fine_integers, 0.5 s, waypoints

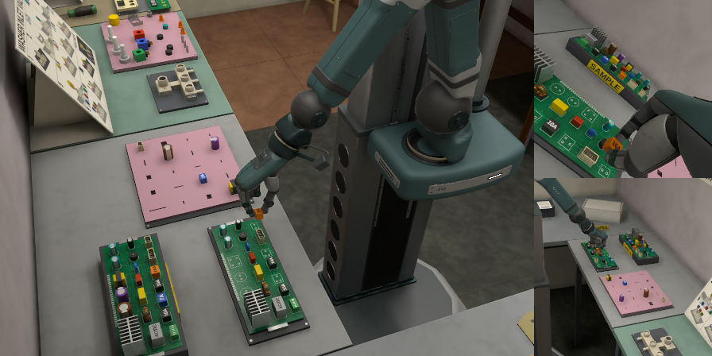R 99 -425 93, 4 -1 -100, -1 -100 1, 4, tips 16 32 124, 16 57 126, 7 45 63. Base. Camera 872 -663 909, -70 24 -67, 32 95 0
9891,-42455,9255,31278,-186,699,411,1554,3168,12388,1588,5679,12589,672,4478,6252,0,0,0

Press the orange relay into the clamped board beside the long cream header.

9728,-42521,9253,31274,-204,700,0,1628,4296,12044,1839,4500,12114,671,4475,6233,2699,0,3
